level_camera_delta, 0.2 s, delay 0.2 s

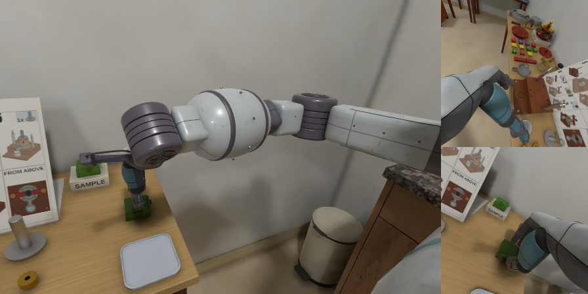R -176 380 467, -6 100 5, -39 -7 92, 40, tips 21 28 153, 30 88 155, 6 89 155. L -393 233 67, -12 67 74, 78 -39 49, 119, tips 21 13 152, 30 -130 154, 6 -130 154. Camera 453, 3 45 89, 100 -8 0

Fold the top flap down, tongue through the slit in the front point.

R530463501505502524509t500494500i500506500m500505500 L501500500500500500500i500500500m500500500
